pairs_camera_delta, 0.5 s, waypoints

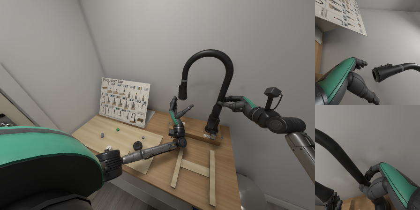R 313 -9 511, -66 -2 75, 66 -50 56, 19, tips 26 30 123, 23 64 125, 9 63 124, -10 43 56, -22 42 51. L 142 -18 597, 56 -83 4, 66 41 -63, 96, tips 15 12 123, 21 -104 125, 4 -106 125, -13 -106 122, -28 -103 103. Base. Head 32 31. Camera 1339, -5 -81 -59

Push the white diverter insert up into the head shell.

R: position x=+2 y=+2 z=+3 rotation rx=-0.6 ry=+0.2 rz=+0.4 grip=-14 thumb thumb_x=+1 thumb_y=+42 thumb_z=-22 index index_x=-3 index_y=-22 index_z=-9 middle middle_x=-4 middle_y=-21 middle_z=-11 ring ring_x=+0 ring_y=+0 ring_z=+0 little little_x=+0 little_y=+0 little_z=+0 | L: position x=-20 y=+16 z=-20 rotation rx=-7.1 ry=+9.9 rz=-10.8 grip=-19 thumb thumb_x=+0 thumb_y=-14 thumb_z=+1 index index_x=+0 index_y=+13 index_z=+0 middle middle_x=+0 middle_y=+14 middle_z=+0 ring ring_x=+0 ring_y=+14 ring_z=+0 little little_x=+0 little_y=+10 little_z=+4 | base forward=+0 left=+0 turn_left=+0.0
